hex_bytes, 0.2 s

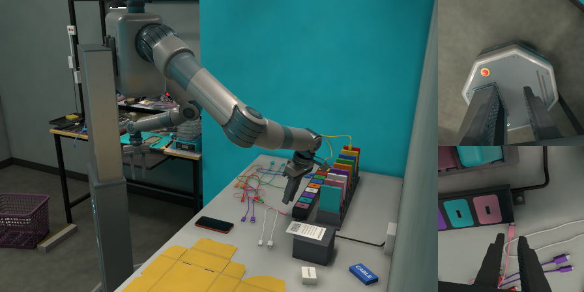R 258 714 1361, -19 96 18, -68 0 -73, 22. L -414 869 1904, 6 97 -23, 97 0 26, 40. Base. Camera 1605, 0 35 94, 100 0 0

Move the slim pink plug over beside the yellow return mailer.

7D67FF91D7F480A7F5D48800800800800800800AF5800800800
